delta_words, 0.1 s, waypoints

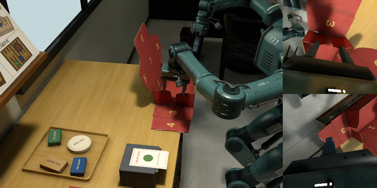R 239 760 1467, -24 92 -31, -42 -39 -82, 0. L 109 760 1122, -5 96 27, -98 -10 19, 65. Base. Camera 1644, -2 57 82, 100 3 0

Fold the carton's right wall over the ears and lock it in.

R right 24 down 52 away 34 tipnear 7 cw 4 tipleft 1 open 1 L down 11 near 1 tipnear 1 tipright 1 open 1 B500500500
